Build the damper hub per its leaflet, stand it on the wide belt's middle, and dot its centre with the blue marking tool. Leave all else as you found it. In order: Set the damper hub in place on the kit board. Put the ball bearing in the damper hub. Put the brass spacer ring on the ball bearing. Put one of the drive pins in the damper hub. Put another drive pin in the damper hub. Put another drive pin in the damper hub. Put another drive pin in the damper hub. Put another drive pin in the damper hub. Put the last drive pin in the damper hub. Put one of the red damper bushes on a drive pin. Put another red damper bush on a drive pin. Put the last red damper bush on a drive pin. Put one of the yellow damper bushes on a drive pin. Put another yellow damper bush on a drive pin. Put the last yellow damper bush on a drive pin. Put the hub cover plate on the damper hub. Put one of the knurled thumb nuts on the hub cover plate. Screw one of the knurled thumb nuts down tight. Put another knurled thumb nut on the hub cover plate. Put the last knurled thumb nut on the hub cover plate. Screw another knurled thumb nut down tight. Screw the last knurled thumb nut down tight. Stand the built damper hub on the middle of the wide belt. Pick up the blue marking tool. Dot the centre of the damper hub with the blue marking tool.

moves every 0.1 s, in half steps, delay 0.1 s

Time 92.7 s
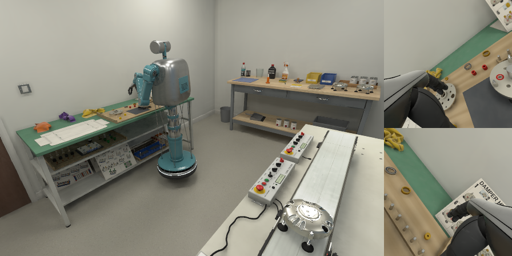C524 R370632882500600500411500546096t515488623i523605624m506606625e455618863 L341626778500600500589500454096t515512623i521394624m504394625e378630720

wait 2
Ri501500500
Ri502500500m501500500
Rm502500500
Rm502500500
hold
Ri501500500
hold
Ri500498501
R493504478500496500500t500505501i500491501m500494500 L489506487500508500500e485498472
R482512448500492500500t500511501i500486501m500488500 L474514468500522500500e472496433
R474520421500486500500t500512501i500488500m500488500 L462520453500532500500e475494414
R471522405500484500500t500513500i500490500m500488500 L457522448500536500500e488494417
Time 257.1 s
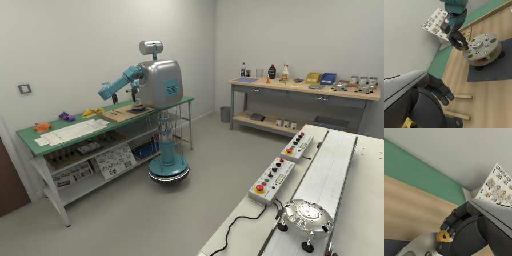C524 R325656819500600499477501597018t514529624i524563625m506562625e399598829 L293641758500600500506500400034t515478624i524429625m507429625e313594666

R498500499503572499500t500499500i500502500m500501500
Rt501499500i500503500m500502500
R503500499500506500500t501498500i500503500m500502500
Rt501496500i500505500m500506500
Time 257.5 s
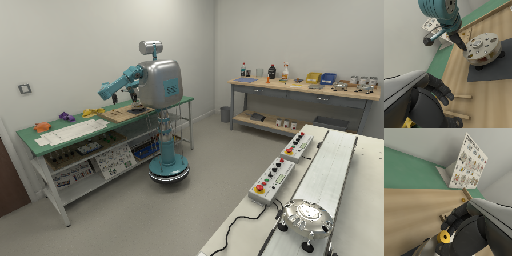C524 R325656819500600501519499598023t513527624i524565625m506564625e389594816 L292641758500600500506500400034t515478624i524429625m507429625e313594666

Rt501496500i500503500
Ri500502500
Ri500501500
R498500499
R498500499500494500500
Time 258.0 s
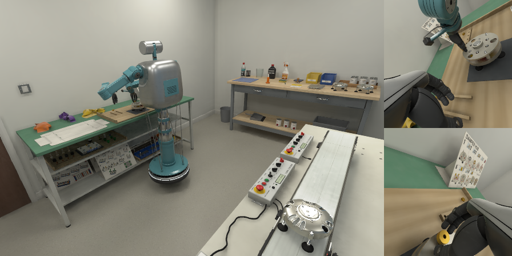C524 R325656819500600500520500598031t515523624i524569625m506570625e389594816 L293641758500600500506500400034t515478624i524429625m507429625e313594666

R497500501500458500500
R499500502500414500500e544500584
R502500501500392500500
R503502499500388500500
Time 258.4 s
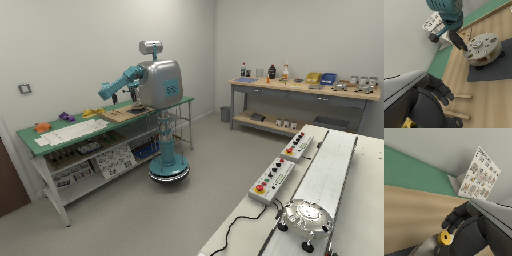C524 R325656819500600501488499599032t515523624i524570625m506570625e393594824 L292641758500600500506500400034t515478624i524429625m507429625e313594666

R500500500498386499500e560472588
R500500500498386499500
R500500500498386499500e551460566
R500500500498390499500
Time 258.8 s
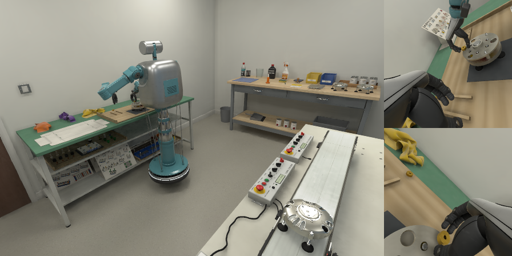C524 R325656819500600501419500558032t515523624i524570625m506570625e406589843 L293641758500600500506500400034t515478624i524429625m507429625e313594666

R500498500497408501500e521454534
R499498502497428501500e500448518
R497498501497438501500
R496498503499442502500t501503500i500498500m500498500
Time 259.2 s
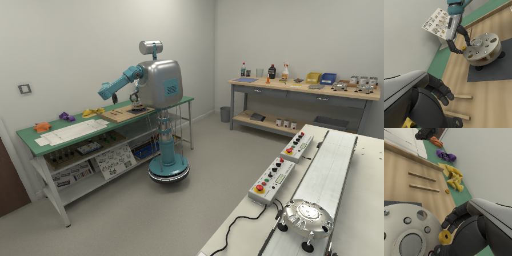C524 R326656818501600500400501493032t515523624i524570625m506570625e410580850 L293641758500600500506500400034t515478624i524429625m507429625e313594666

R496498503499448502500t501505500i500496500m500496500
R496498503500450500500t500505500m500496500
R498498499500450500500t500504500i500496500m500496500
R501500498500450500500t500499500i500496500m500496500e504556484
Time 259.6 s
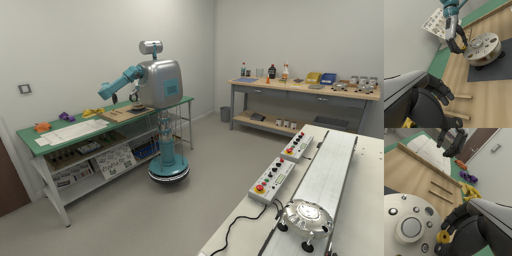C524 R325656819500600500411500455025t515527624i524567625m506567625e407576849 L293641758500600500506500400034t515478624i524429625m507429625e313594666

R500500500500440500500i500496500m500496500e494564469
R499500502500422500500i500496500m500496500e465556446
R500502500500418500500i500501500m500495500
R501502498500448500500t500503500i500499500m500499500
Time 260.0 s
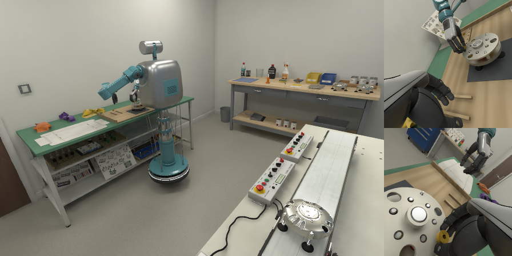C524 R325656819500600500440500420022t515526624i524563626m506562625e405588842 L293641758500600500506500400034t515478624i524429625m507429625e313594666

R502500501500488500500t500508499i499497499m500499499
R503500504503538499500t501512497i499495498m500498498
R501502503503574499500t500506498i499497499m500498499
R502500501500582500500t501506498
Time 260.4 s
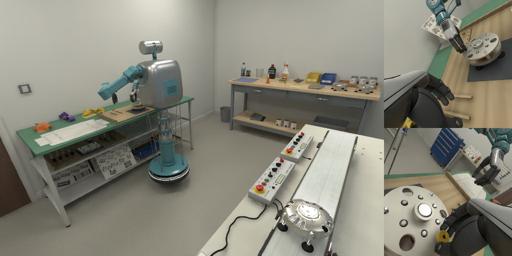C524 R325656819501600500449500414019t515528624i524563625m506562625e402589840 L292641758500600500506500400034t515478624i524429625m507429625e313594666

R500500500499574502500t501507498i499496499m500496498
R500500500499568502500t502508498i499495499e522470532
R503500499499564502500t502509498m499495498
R504500497500566500500t502510498i499495499
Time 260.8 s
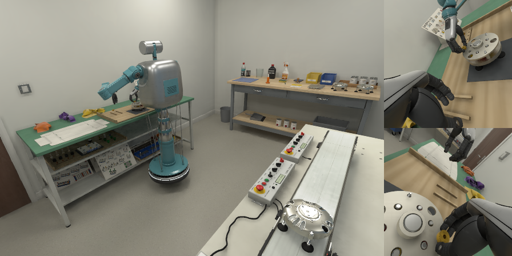C524 R325656819501600500411501454019t514528624i523563625m507561624e411586849 L293641758500600500506500400034t515478624i524429625m507429625e313594666

R502500496500568500500
R499500497499570502500m500495498
R499500497499584502500i500494498
R499500497500602500500e477544458
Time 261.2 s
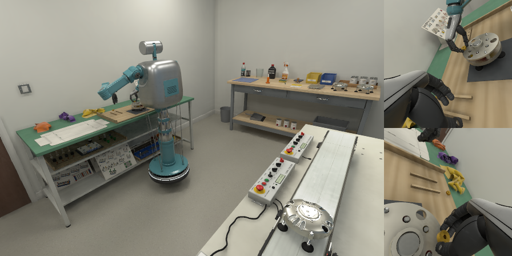C524 R325656819500600500400500501018t514529624i523563625m506562625e413588849 L293641758500600500506500400034t515478624i524429625m507429625e313594666

R499500497500612500500
R499500497500614500500
R499500497500614500500e437528417
R499500497501614498500t503509498i499496499m500496499e430508411
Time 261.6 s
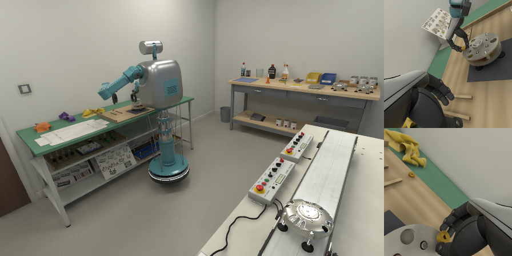C524 R325656819499600499430500571018t514529624i524562625m506561625e406597838 L293641758500600500506500400034t515478624i524429625m507429625e313594666

R499500497501614498500t501504499i500499499m500498499e422484409
R499500497501612498500t501500500i500501500m500501500e422466407
R499498497501576498500t500499500i500501500m500501500
R502498496501532498500t501498500i500502500m500501500
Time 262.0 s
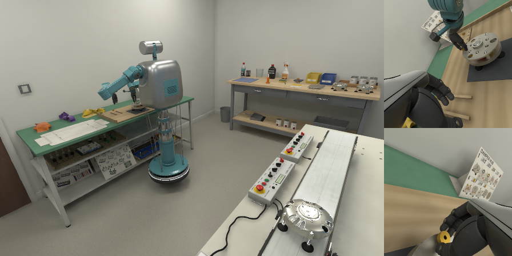C524 R325656819499600500505500600020t513528624i524562625m506563625e391595820 L293641758500600500506500400034t515478624i524429625m507429625e313594666

Rt500498500i500503500m500501499
Rt500496500i500506500m500504499
Rt501497500i500506501m500506500
hold
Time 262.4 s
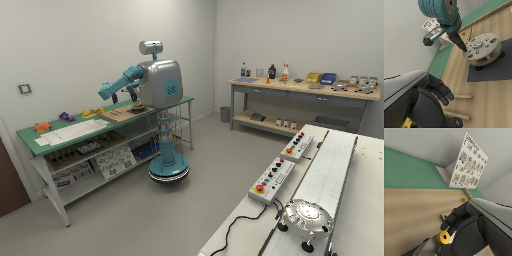C524 R325656819500600500519500598025t513525624i524566625m506566624e388594816 L293641758500600500506500400034t515478624i524429625m507429625e313594666

R500500500500482500500
R499500502500440500500e531500562
R499500502500404500500
R502502501498390499500
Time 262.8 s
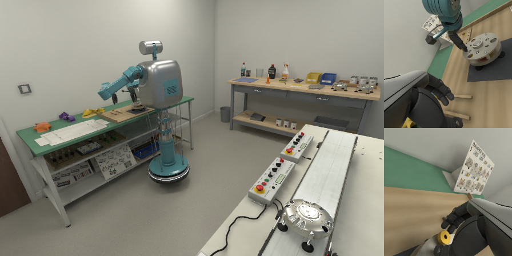C524 R325656819500600501500499600032t514523624i524570626m506570625e391594821 L292641758500600500506500400034t515478624i524429625m507429625e313594666

R503500499498388499500i500501500e561476594
R501500498500386500500
R500500500500386500500e557462573
R500500500498386499500
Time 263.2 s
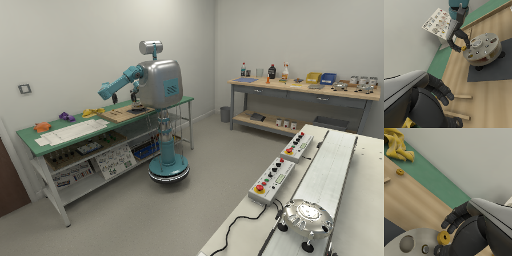C524 R325656819500600501427499568032t514523624i524570626m506570625e404590840 L293641758500600500506500400034t515478624i524429625m507429625e313594666

R500498500497394501500
R499498502497416501500e510452528
R499498502497434501500e491444513
R499498502498442499500
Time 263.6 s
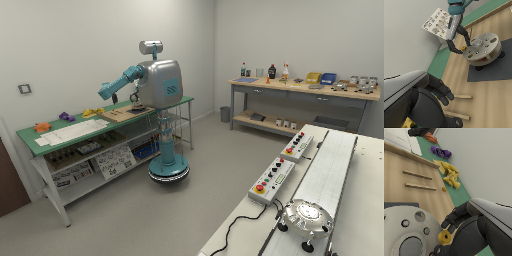C524 R326656818500600501400500500032t514523624i524570626m506570625e410581850 L293641758500600500506500400034t515478624i524429625m507429625e313594666

R498496504499444502500t501505500i500494500m500496500
R496496503499448502500
R496498503500452500500i500494500m500496500
R498500499500452500500t500504500i500494499m500496500e506554489
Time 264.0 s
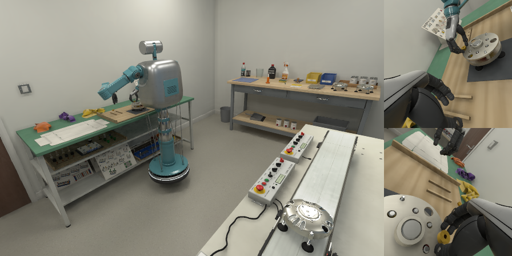C524 R325656819500600500408500460025t515527624i524566626m506568625e407574850 L293641758500600500506500400034t515478624i524429625m507429625e313594666

R498500499500448500500t500499500i500494500m500496500e503562481
R499500502500434500500i500495500m500496500e486562463
R499500502500418500500i499500500m500496500e456548438
R503502499500426500500m500496500
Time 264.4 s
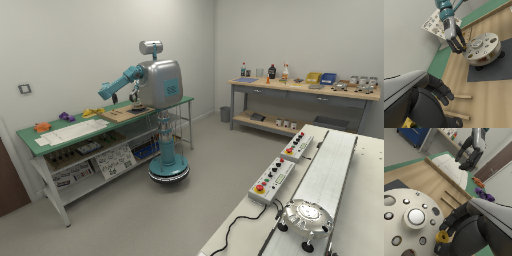C524 R325656819500600500432500427021t515526624i525562626m506563625e406586845 L293641758500600500506500400034t515478624i524429625m507429625e313594666

R504502497500458500500m500496500
R502502501503504499500t500502500i500497499m501500500
R501502503503550499500t500507499i500495499m500499499
R503502504500578500500t500511498i499494499m500497498
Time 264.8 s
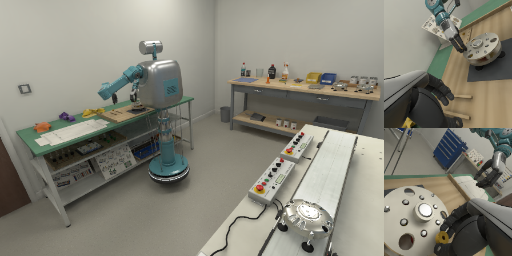C524 R325656818500600500456500410020t515526624i524562626m506560626e400589838 L292641758500600500506500400034t515478624i524429625m507429625e313594666

R504500502500580500500t501512497i499493498m499494497
R502500501500572500500t502511497e534474538
R500500500499566502500
R503500499499564502500t503510498e510476519
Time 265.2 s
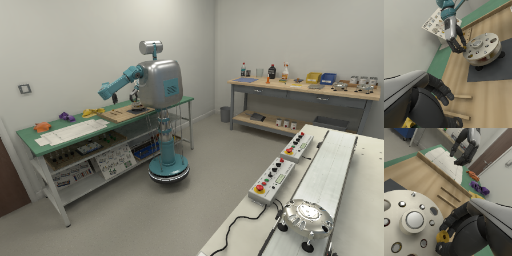C524 R325656819501600501416501446017t514529624i524561626m506561625e410587848 L293641758500600500506500400034t515478624i524429625m507429625e313594666

R503500499499564502500
R501500498500564500500
R502500496500568500500
R502500496500584500500
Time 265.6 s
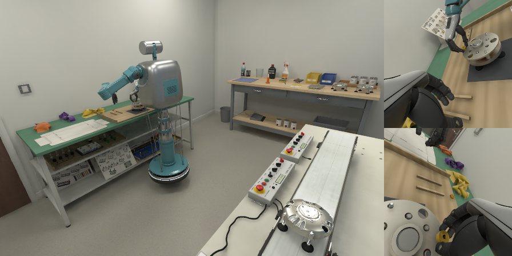C524 R325656819501600500401501490017t514529624i525561626m506560625e412586850 L292641758500600500506500400034t515478624i524429625m507429625e313594666

R501500498500602500500
R499500497502612501500e460542443
R499500497502614501500
R500500496502614501500t504510497i498493498m500495498
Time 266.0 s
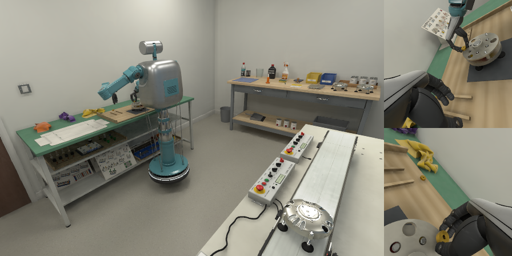C524 R325656819500600499418501557017t514528624i525561626m506560625e408595842 L293641758500600500506500400034t515478624i524429625m507429625e313594666

R500500496502614501500t503509498i498495499m500496499e431508412
R500500496501612498500t501503499i500498499m500499499e422478411
R497500496501608498500t500499500i501500500m500501500e424464408
R497500496501572498500t500499500i501501500m500501500
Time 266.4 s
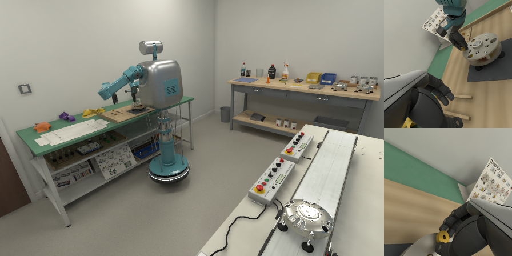C524 R325656819500600500488500599018t514528624i524561626m506560625e395597824 L293641758500600500506500400034t515478624i524429625m507429625e313594666

R500498496t500498500i500502500m500501500
R502500496500504500500t500497500i500503500m500501499
Rt500495500i500507500m500505499
Rt501497500i499508500m500507500
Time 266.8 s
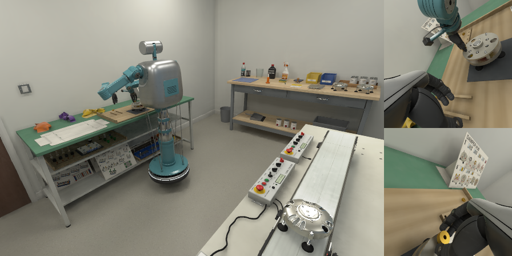C524 R325656819500600500519500598023t514525624i525563626m506564625e388594816 L293641758500600500506500400034t515478624i524429625m507429625e313594666

Rt501499500
R500500500500496500500i499502499
R499500502500458500500
R499500502500414500500e544496584
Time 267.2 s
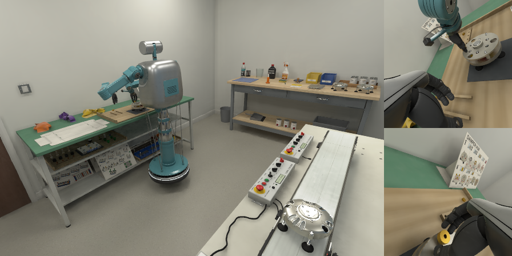C524 R325656818500600500518500598033t515523624i524571625m506570625e389594816 L292641758500600500506500400034t515478624i524429625m507429625e313594666

R502500501500392500500m501500500
R503500499500388500500i500500501
R501500498498388499500e560472588
R500500500498386499500
